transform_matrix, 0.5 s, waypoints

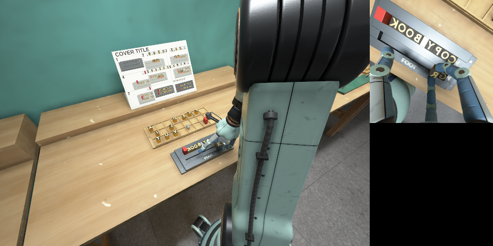R 180 -268 48, 23 10 -97, -36 -92 -18, 67, tips 0 -87 145, 16 9 147, -17 9 147. Base. Camera 28 146 577, 45 -57 -69, -78 -62 0
matrix: 0.907 -0.355 0.227 0.180 -0.385 -0.917 0.104 -0.268 0.171 -0.182 -0.968 0.048; gripper: 0.067; thumb: 0.000 -0.087 0.145; index: 0.016 0.009 0.147; middle: -0.017 0.009 0.147
base: 0.000 0.000 0.000

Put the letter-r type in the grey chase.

matrix: 0.920 -0.381 0.092 0.180 -0.392 -0.906 0.162 -0.270 0.021 -0.185 -0.982 0.043; gripper: 0.052; thumb: 0.000 -0.088 0.145; index: 0.008 0.008 0.144; middle: -0.014 0.008 0.146
